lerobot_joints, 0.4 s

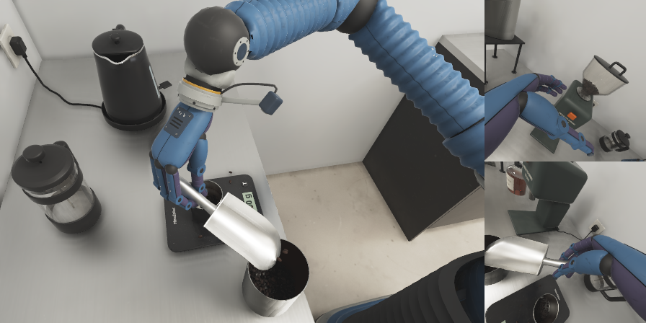R joints -47 120 74 101 115 -64 10, 718 -303 208, -14 14 -98, 83 55 -4, 3, tips 15 35 145, 22 59 143, 6 48 143, -10 50 137. L joints 95 38 -40 128 49 -100 139, 640 88 411, 59 -75 -30, -74 -65 15, 116, tips 15 27 139, 23 -111 142, 6 -111 142, -11 -112 137. Torso joints 240. Camera 740 -33 641, -20 -58 -79, -97 22 8
{"right_j1.pos": -47.1, "right_j2.pos": 120.5, "right_j3.pos": 73.8, "right_j4.pos": 100.8, "right_j5.pos": 114.6, "right_j6.pos": -64.4, "right_j7.pos": 10.4, "right_grip.pos": 3, "right_thumb_x.pos": 15.4, "right_thumb_y.pos": 35.2, "right_thumb_z.pos": 145.0, "right_index_x.pos": 22.3, "right_index_y.pos": 59.1, "right_index_z.pos": 142.6, "right_middle_x.pos": 5.7, "right_middle_y.pos": 47.7, "right_middle_z.pos": 142.5, "right_ring_x.pos": -10.2, "right_ring_y.pos": 49.7, "right_ring_z.pos": 137.4, "left_j1.pos": 94.9, "left_j2.pos": 37.9, "left_j3.pos": -39.5, "left_j4.pos": 128.0, "left_j5.pos": 48.9, "left_j6.pos": -100.0, "left_j7.pos": 139.1, "left_grip.pos": 100, "left_thumb_x.pos": 15.1, "left_thumb_y.pos": 26.8, "left_thumb_z.pos": 138.8, "left_index_x.pos": 23.1, "left_index_y.pos": -110.9, "left_index_z.pos": 142.2, "left_middle_x.pos": 6.0, "left_middle_y.pos": -110.8, "left_middle_z.pos": 142.1, "left_ring_x.pos": -10.5, "left_ring_y.pos": -111.5, "left_ring_z.pos": 137.5, "t1.pos": 240.3}

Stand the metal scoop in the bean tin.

{"right_j1.pos": -47.3, "right_j2.pos": 120.9, "right_j3.pos": 73.9, "right_j4.pos": 100.8, "right_j5.pos": 115.2, "right_j6.pos": -64.2, "right_j7.pos": 9.7, "right_grip.pos": 0, "right_thumb_x.pos": 16.0, "right_thumb_y.pos": 54.5, "right_thumb_z.pos": 141.3, "right_index_x.pos": 19.8, "right_index_y.pos": 39.7, "right_index_z.pos": 133.5, "right_middle_x.pos": 5.2, "right_middle_y.pos": 43.6, "right_middle_z.pos": 140.3, "right_ring_x.pos": -10.0, "right_ring_y.pos": 46.3, "right_ring_z.pos": 136.1, "left_j1.pos": 95.0, "left_j2.pos": 37.9, "left_j3.pos": -39.5, "left_j4.pos": 128.0, "left_j5.pos": 48.9, "left_j6.pos": -100.0, "left_j7.pos": 139.1, "left_grip.pos": 100, "left_thumb_x.pos": 15.1, "left_thumb_y.pos": 26.8, "left_thumb_z.pos": 138.8, "left_index_x.pos": 23.1, "left_index_y.pos": -110.9, "left_index_z.pos": 142.2, "left_middle_x.pos": 6.0, "left_middle_y.pos": -110.8, "left_middle_z.pos": 142.1, "left_ring_x.pos": -10.6, "left_ring_y.pos": -111.5, "left_ring_z.pos": 137.5, "t1.pos": 240.3}
